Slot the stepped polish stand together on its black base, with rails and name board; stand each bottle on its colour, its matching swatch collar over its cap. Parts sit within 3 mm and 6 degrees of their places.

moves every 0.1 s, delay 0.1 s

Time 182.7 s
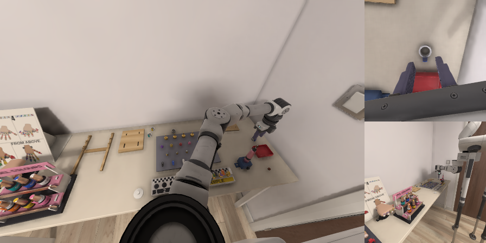C546 R611647361500600500592501538038e529581327 E490545

R498516503
hold
R500500500
R500500500500500500487
hold
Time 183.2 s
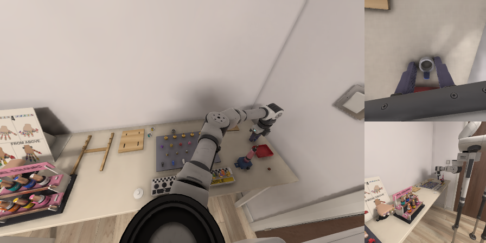C546 R611653363500600500592500538028e529583326 E490545

R500500500
hold
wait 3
R499482500
R495464499
R484449497
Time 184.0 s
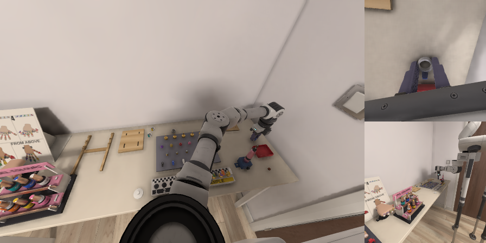C546 R610648362500600500592500538025e529582326 E490545

R470449493499499500500e462477513
R454458490
R443471487499499500500
R436482485
R434486484499499500500
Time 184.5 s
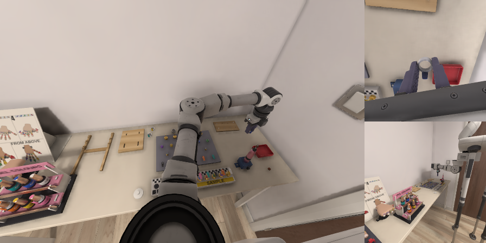C546 R590627358500600501592500539025e507571333 E490545

R433489484
R433489484499499500500
R434489484
R434489484
R433489485499499500500e437498476
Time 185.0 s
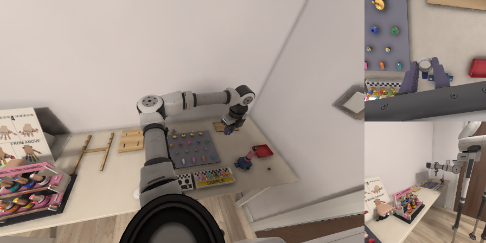C546 R552621349500600501592500540025e464566329 E490545

R433489485e439498471
R433488485e441499466
R433488485499499501500
R433489485
R433489484500499500500
